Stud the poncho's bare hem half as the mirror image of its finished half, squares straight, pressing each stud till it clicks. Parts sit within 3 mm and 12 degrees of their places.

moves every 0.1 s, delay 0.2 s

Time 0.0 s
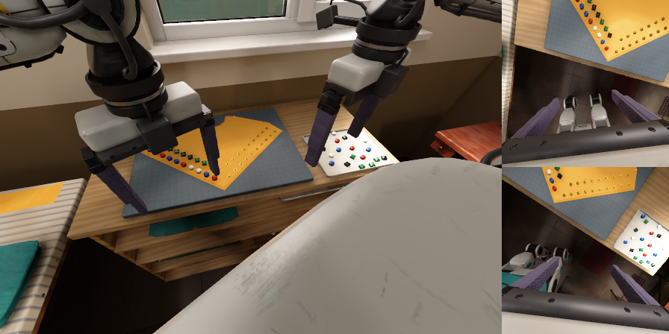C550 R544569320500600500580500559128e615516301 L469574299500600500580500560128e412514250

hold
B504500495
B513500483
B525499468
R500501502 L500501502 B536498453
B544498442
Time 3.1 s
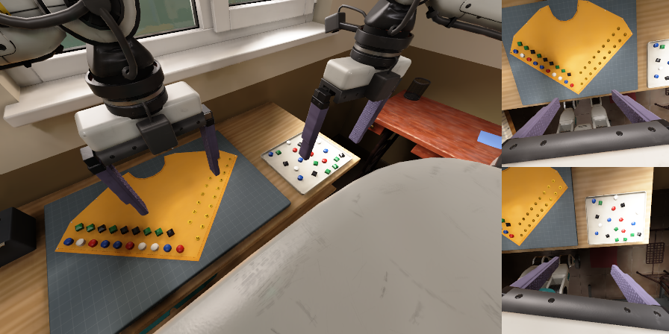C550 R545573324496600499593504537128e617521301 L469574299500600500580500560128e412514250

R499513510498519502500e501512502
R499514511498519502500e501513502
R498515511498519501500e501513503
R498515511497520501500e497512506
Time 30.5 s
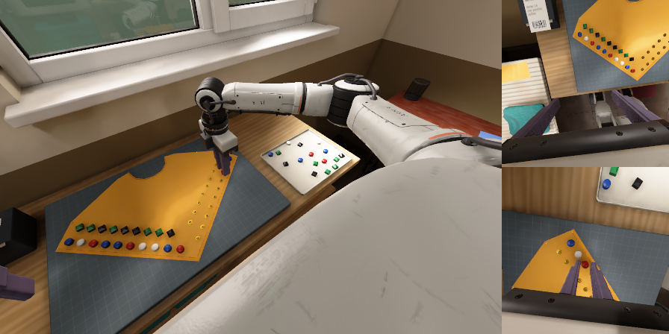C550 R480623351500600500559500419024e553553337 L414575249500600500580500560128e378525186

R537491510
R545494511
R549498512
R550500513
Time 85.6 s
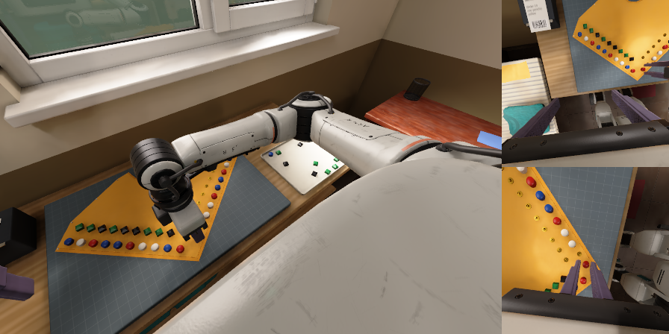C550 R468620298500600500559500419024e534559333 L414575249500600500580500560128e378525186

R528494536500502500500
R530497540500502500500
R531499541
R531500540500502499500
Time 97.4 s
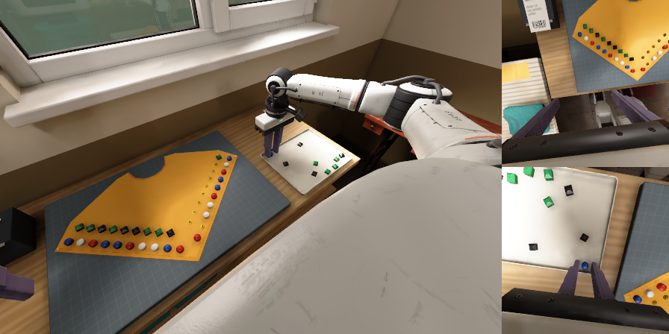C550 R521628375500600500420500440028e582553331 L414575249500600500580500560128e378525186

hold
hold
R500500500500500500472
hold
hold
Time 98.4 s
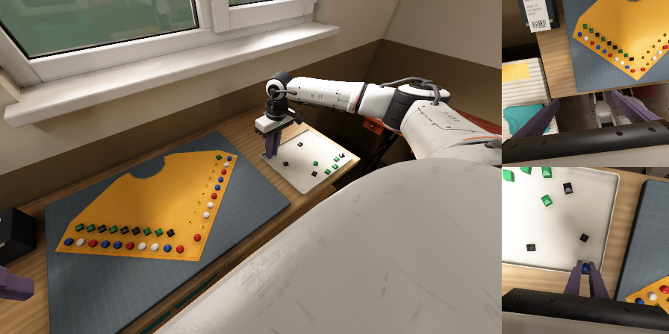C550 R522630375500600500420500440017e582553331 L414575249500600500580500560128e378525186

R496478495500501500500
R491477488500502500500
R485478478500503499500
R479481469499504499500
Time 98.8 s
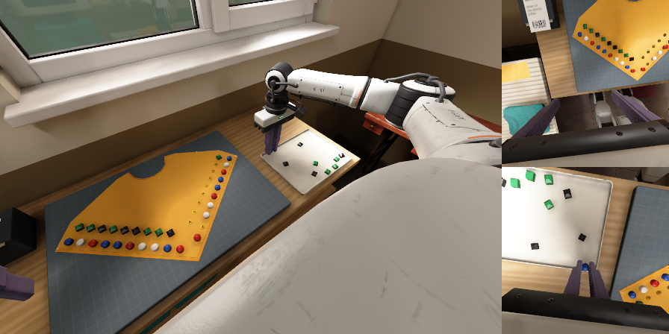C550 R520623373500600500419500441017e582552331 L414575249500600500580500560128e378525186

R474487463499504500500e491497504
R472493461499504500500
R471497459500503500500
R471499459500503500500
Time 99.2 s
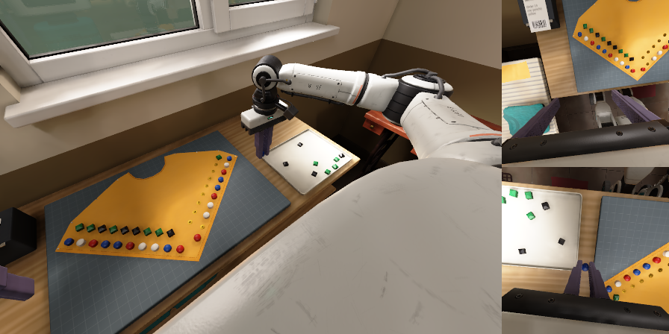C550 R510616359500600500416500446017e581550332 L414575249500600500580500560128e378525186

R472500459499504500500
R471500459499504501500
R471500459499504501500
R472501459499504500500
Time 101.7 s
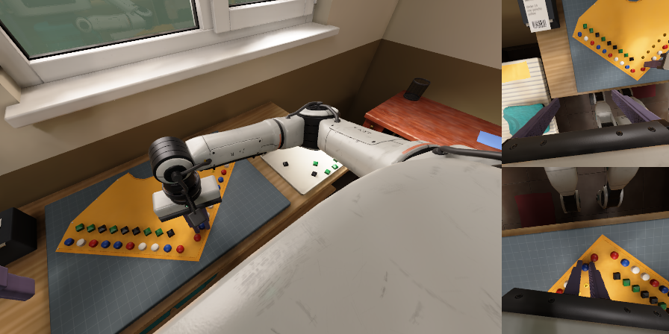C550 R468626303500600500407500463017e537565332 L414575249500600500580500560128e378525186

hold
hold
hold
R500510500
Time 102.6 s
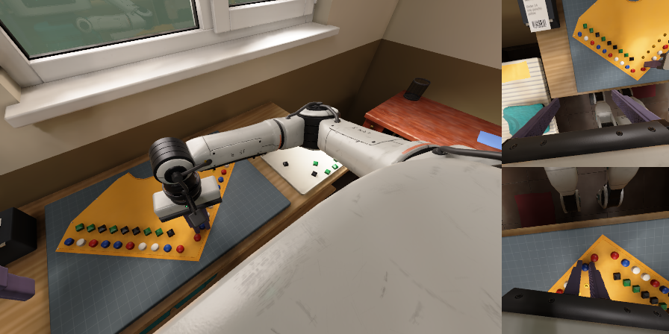C550 R468626303500600500407500463017e537565332 L414575249500600500580500560128e378525186

hold
R500498499
R500491499
R501484501
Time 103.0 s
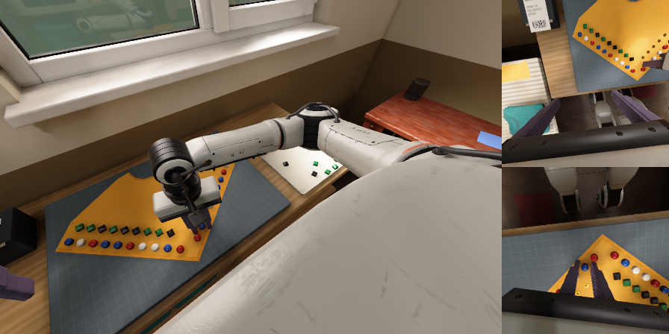C550 R468627303500600500407500463024e537565332 L414575249500600500580500560128e378525186

R506483505500497500500
R514486509500494499500
R525489516500491500503
R534491523500490500500
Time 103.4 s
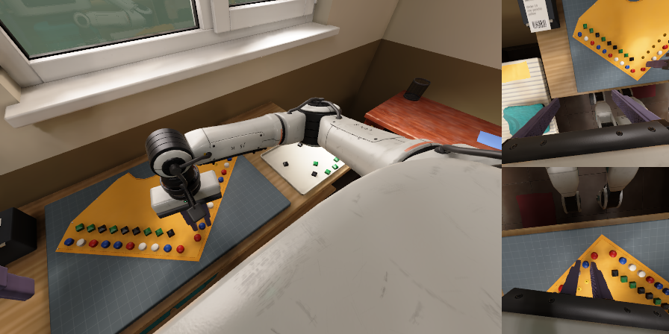C550 R470621303500600500408500462024e538563333 L414575249500600500580500560128e378525186

R541494528499489500500
R544498530499488499500
R545500530500488499500
R545500530500489500500
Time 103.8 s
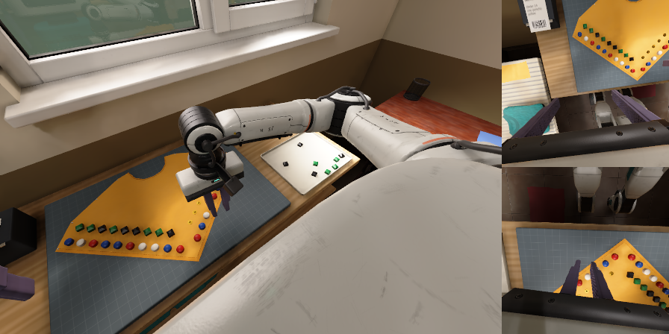C550 R483617313499600500414499448027e555558336 L414575249500600500580500560128e378525185

R546500530500489500500
R546500531500489499500
R545500531500488499500
R545501531500488499500
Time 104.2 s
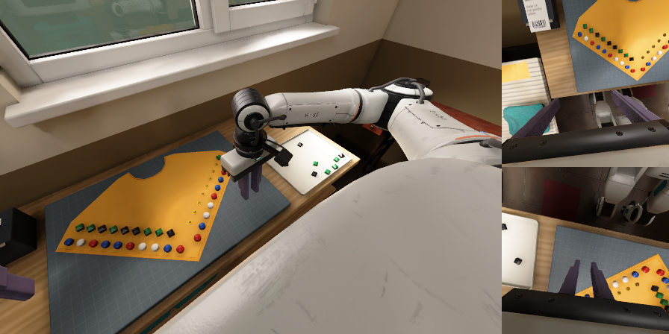C550 R504617325499600499425499434027e579553332 L414575249500600500580500560128e378525185

R546501530501488500500
R546500531501489500500
R546500531500489499500
R545502530500488499500
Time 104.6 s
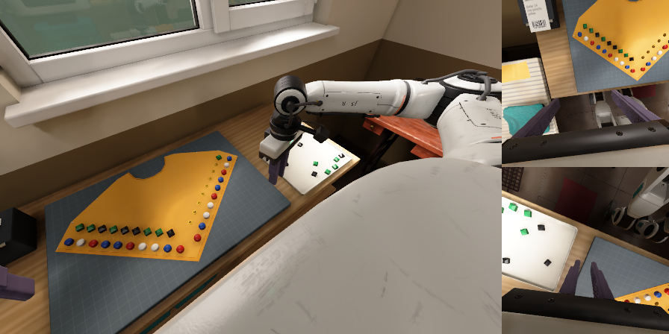C550 R524617339500600500437500422027e597546324 L414575249500600500580500560128e378525185

R545503530500488500500
R545504530500488500500
R541507527500488500500
R535509524501489499500
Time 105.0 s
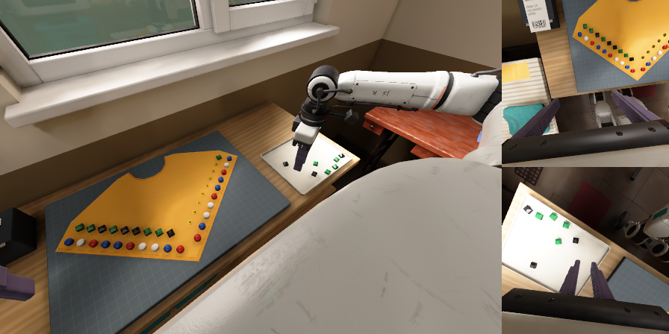C550 R544618352500600500452500412027e608540315 L414575249500600500580500560128e378525185

R526510517501491499500
R516508511501493500500
R508505506500496500500
hold
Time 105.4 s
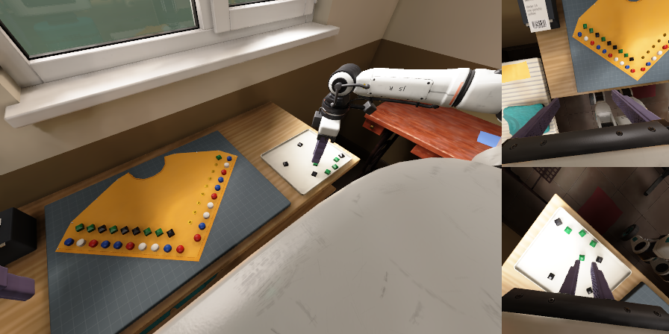C550 R560622362500600500467500405027e612537311 L414575249500600500580500560128e378525185

hold
hold
hold
R499509499
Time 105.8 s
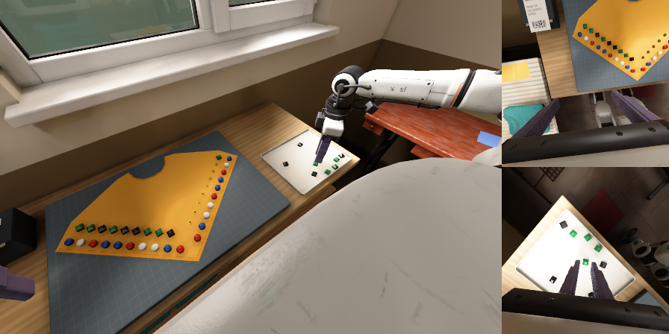C550 R562622363500600499470499405027e612537311 L414575249500600500580500560128e378525185

R499518499
R499518500
R500513500501501500500
R500508500
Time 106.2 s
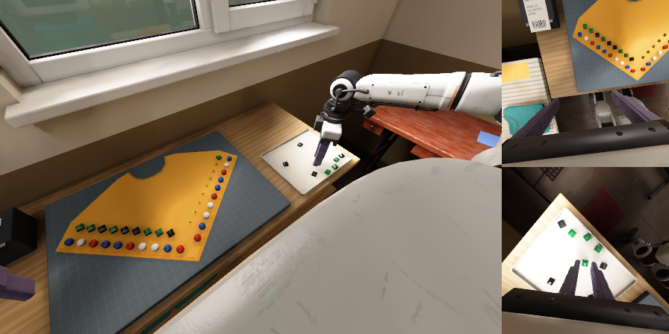C550 R561627363500600499470500405027e611539312 L414575249500600500580500560128e378525186

R500504500500500500500
hold
hold
R500500500500500500473
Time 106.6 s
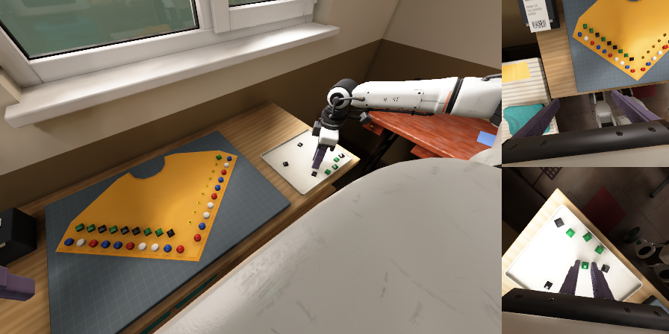C550 R561630363500600500469500405027e610539312 L414575249500600500580500560128e378525186

hold
hold
hold
hold
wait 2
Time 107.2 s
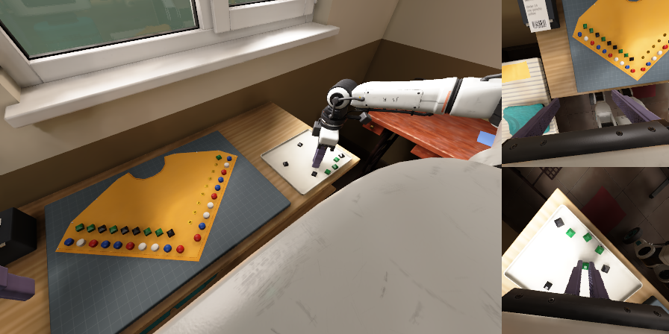C550 R561630363500600500469500405015e610539312 L414575249500600500580500560128e378525186

hold
R500492500
R499483500
R492477500500496500500
R483476499500492500500
R470478499500489500500
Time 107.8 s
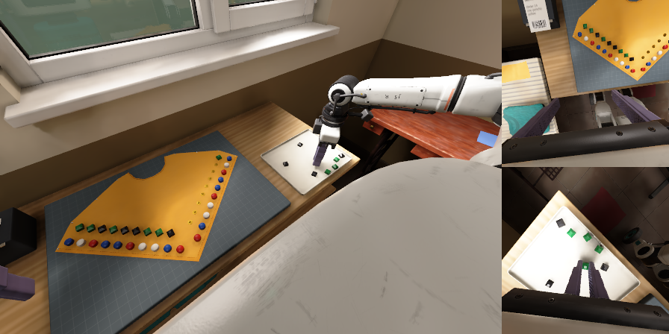C550 R561627363500600500469500405015e611538312 L414575249500600500580500560128e378525185

R459481499500486500500
R450487498500484500500e473513525
R445494499500485500500e467513527
R444498499500485500500e462513527
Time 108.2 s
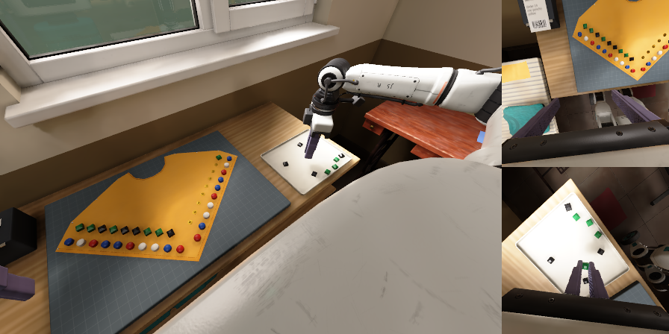C550 R546616363500600500488500401015e604542319 L414575249500600500580500560128e378525186

R444500498500485500500
R444500498500485500500
R444500498500485501500
R444500498501485501500
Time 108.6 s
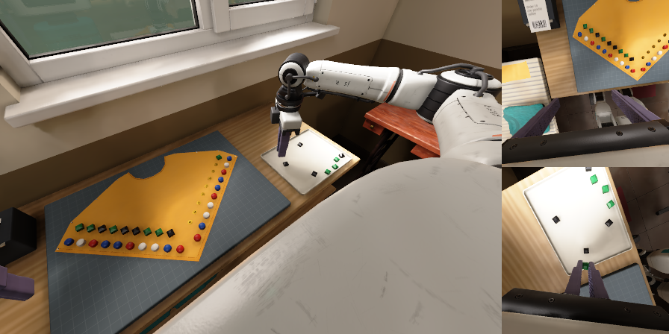C550 R524615363501600500508500400015e591547328 L414575249500600500580500560128e378525186

R445500498501485500500
R444500499500484500500
R445501498500484501500
R450502498501485501500
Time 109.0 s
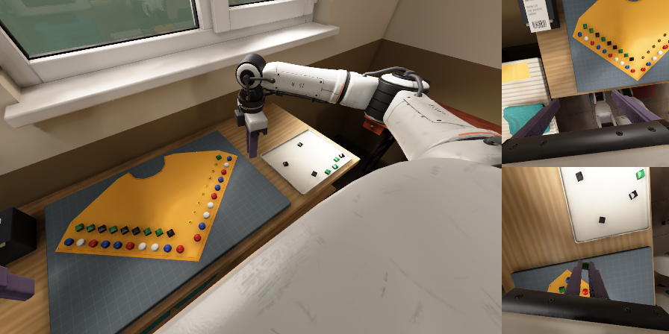C550 R500615362501600500531500405015e570551336 L414575249500600500580500560128e378525186

R458503499501486501500
R469503499500488500500
R480502500500491500500
R490501500500495501500
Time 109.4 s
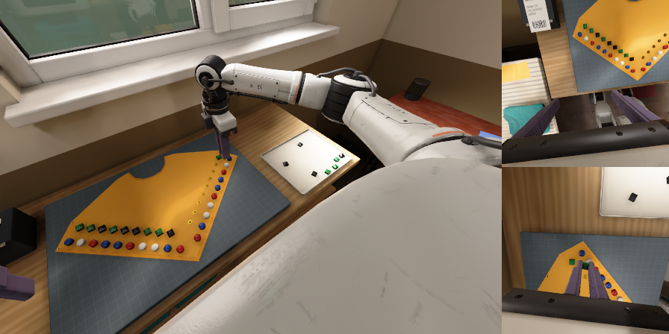C550 R476616361500600500554500416015e545552337 L414575249500600500580500560128e378525186

hold
hold
hold
hold
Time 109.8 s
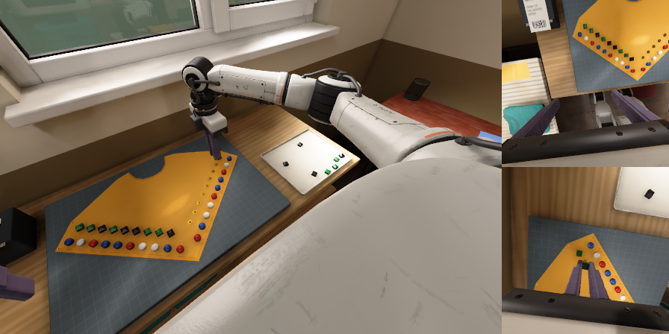C550 R472617361500600500560500420015e543552337 L414575249500600500580500560128e378525186

R498512498
R496523497
R497522498
R499514499
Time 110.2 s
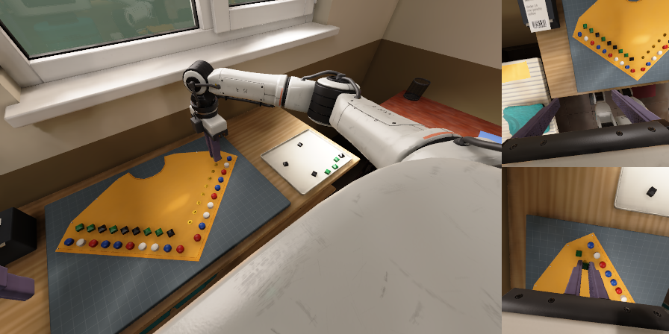C550 R472620361500600499559500420015e543553337 L414575249500600500580500560128e378525186

R500510500
R500510500
R500511499
R501516499
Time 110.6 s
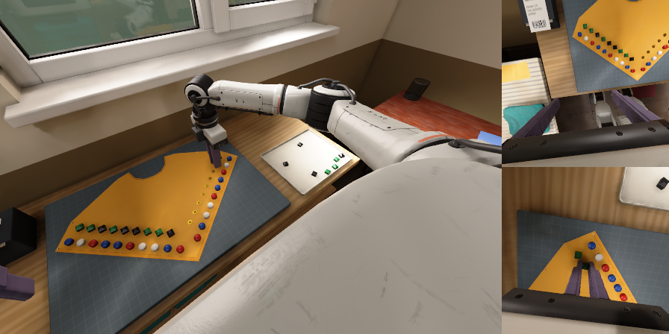C550 R471626361500600500560500420015e542556336 L414575249500600500580500560128e378525186

R501517499
hold
hold
R500511499
R500506499
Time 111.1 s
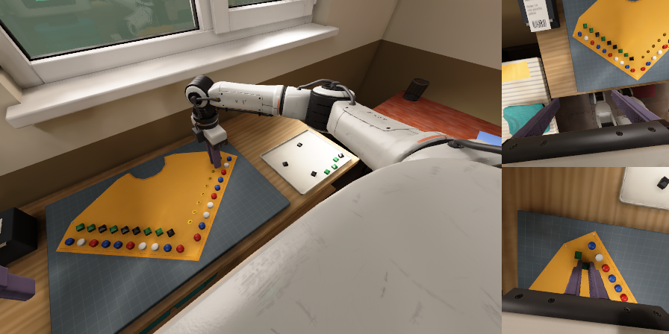C550 R471626361500600500559501420015e542556337 L414575250500600500580500560128e378525186

R500503500
R500501500500500500510
R499501500500500500507
hold
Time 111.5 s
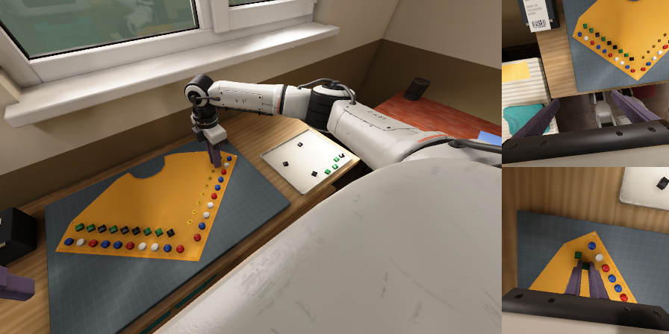C550 R472626361500600500560500420015e542556336 L414575249500600500580500560128e378525186

hold
hold
hold
R501498500
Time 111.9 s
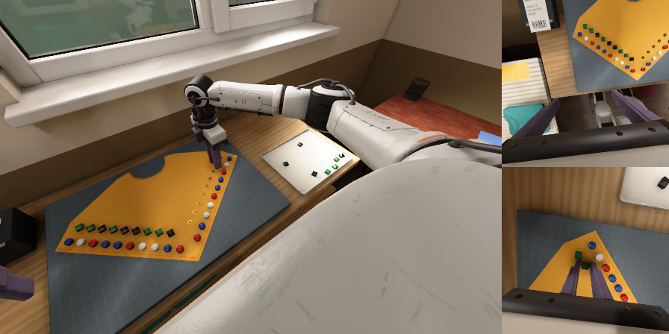C550 R471626361500600500560500420022e542556336 L414575249500600500580500560128e378525185

R501491500
R501483500500501500504
R507483500500502500500
R516487501500504500500
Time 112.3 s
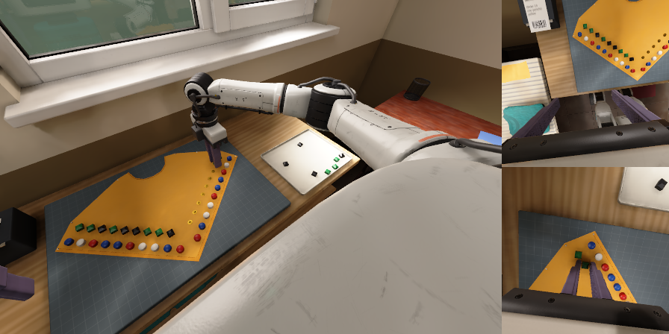C550 R472624361500600500559500420022e542555336 L414575249500600500580500560128e378525185

R530490502500506500500
R541491502500507500500
R549495502500508500500
R552498503499508500500
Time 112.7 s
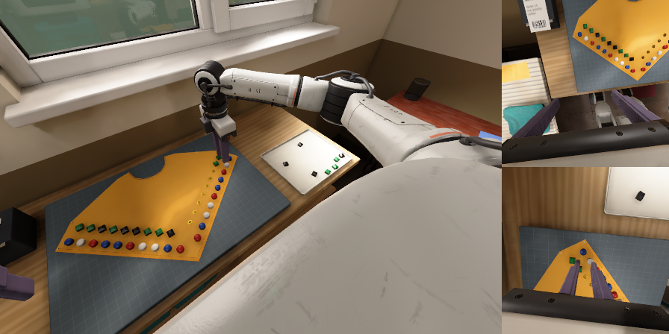C550 R481618361500600501554501416026e550553337 L414575249500600500580500560128e378525185

R554500503499508499500
R555501503499508499500
R554502503500508500500
R553504502500508500500
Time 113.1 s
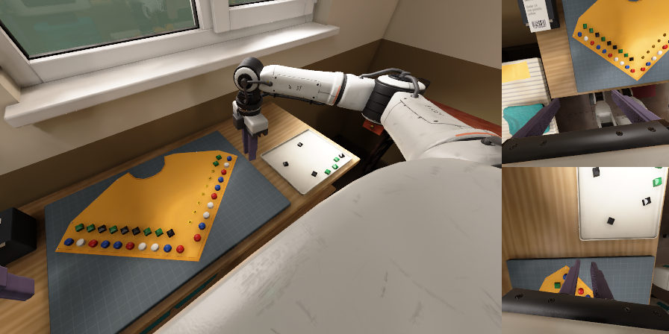C550 R504617362500600500543500410026e571551335 L414575249500600500580500560128e378525185

R549507502499508499500
R542510502499507499500
R530510502500506500500
R519508501500505500500
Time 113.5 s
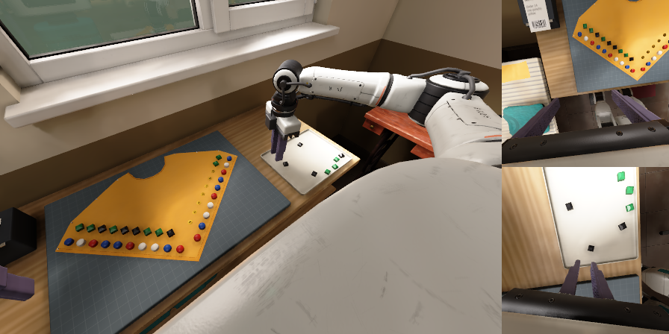C550 R528620363500600500530500405026e593547326 L414575249500600500580500560128e378525185

R510505500
hold
hold
hold
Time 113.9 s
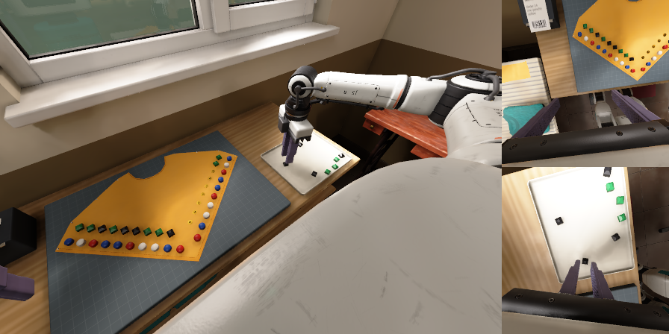C550 R534622363500600500526500403026e597546324 L414575249500600500580500560128e378525186

R500509501
R500518501
R500519500
R500513500
R499507500
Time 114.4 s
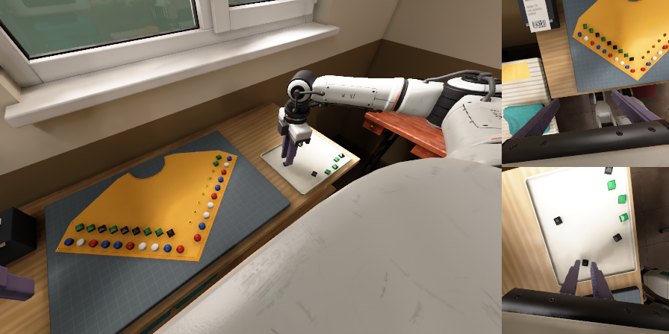C550 R534626363500600500526500404026e597547324 L414575249500600500580500560128e378525186

R499504500
hold
hold
R500500500500500500474
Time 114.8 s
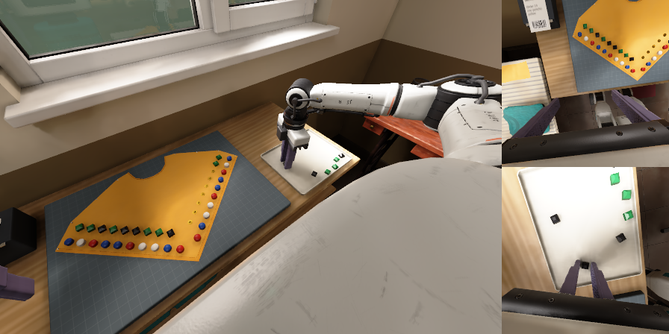C550 R534630363500600500526500404026e596549324 L414575249500600500580500560128e378525186

hold
hold
hold
hold
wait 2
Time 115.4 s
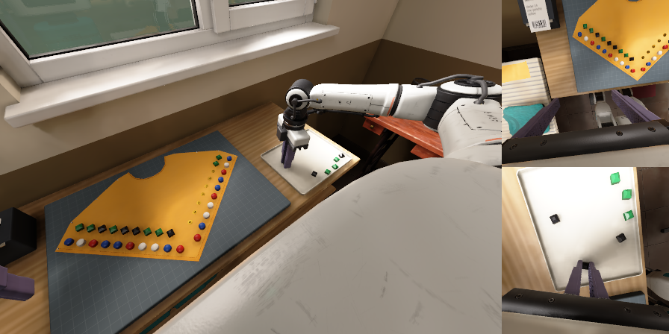C550 R534630363500600500526500404015e596549324 L414575249500600500580500560128e378525186

hold
R500491500
R499483500
R493478499500498500500
R484477497500496500500
R470477495500494500500e482497512
